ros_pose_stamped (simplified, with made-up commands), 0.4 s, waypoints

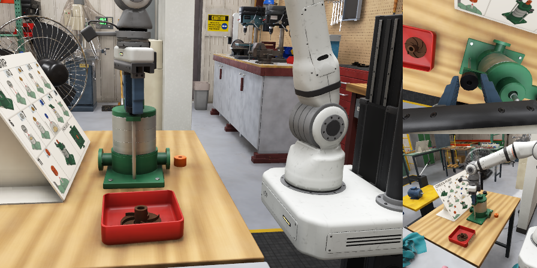R 533 83 175, 0 0 -100, 36 -93 0, 38. Camera 516 869 319, -16 -96 -25, -99 15 3
pose: {position: {x: 0.5330, y: 0.0828, z: 0.1752}, orientation: {x: -0.984, y: -0.181, z: -0.002, w: 0.000}}
gripper: {position: 0.0381}

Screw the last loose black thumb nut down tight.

pose: {position: {x: 0.5325, y: 0.0833, z: 0.1748}, orientation: {x: -0.799, y: -0.601, z: 0.000, w: 0.000}}
